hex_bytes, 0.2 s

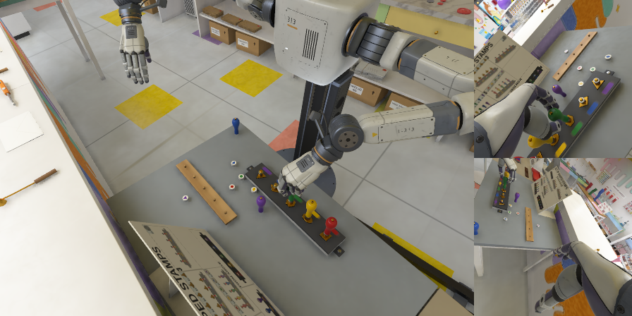R -327 525 826, 0 100 0, 7 0 -100, 96, tips 15 -12 123, 21 106 124, 4 106 125, -13 107 122, -28 104 102. L 125 678 442, 1 100 0, 95 0 32, 20, tips 16 -29 124, 23 -64 125, 6 -64 125, -10 -42 56, -22 -41 51. Base. Camera 1638, -4 77 63, 100 5 0

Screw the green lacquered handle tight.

8008008008008008000008008008008008008008008008008008008008008008008008008007FA801B26F1D800800800800800800800800800800800800800800800800800800
